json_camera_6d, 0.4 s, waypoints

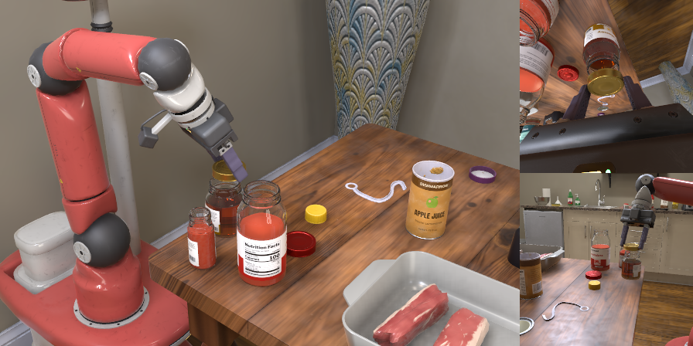R -52 -14 1080, 39 65 66, -55 -41 73, 58. Camera 649, -1 -87 -50
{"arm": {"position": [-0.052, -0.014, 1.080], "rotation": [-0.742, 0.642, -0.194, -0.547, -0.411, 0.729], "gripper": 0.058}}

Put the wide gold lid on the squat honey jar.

{"arm": {"position": [-0.060, -0.001, 1.082], "rotation": [-0.743, 0.640, -0.195, -0.546, -0.411, 0.730], "gripper": 0.048}}
